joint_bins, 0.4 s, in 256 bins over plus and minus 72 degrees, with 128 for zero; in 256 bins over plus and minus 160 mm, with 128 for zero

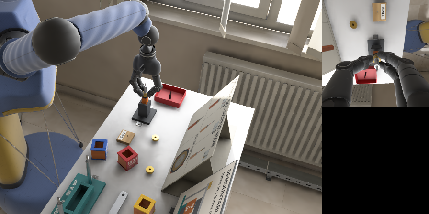R joints -28 134 42 130 -68 31 16, 561 -308 139, -1 0 -100, -83 56 0, 8, tips 0 -16 176, 15 14 177, -15 15 178. Torso joints 492. Camera 409 -1487 1182, 13 71 -69, 99 -13 5

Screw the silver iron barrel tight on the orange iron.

126 126 131 129 125 128 202 0 128 128 128 128 128 128 128 128 128 129
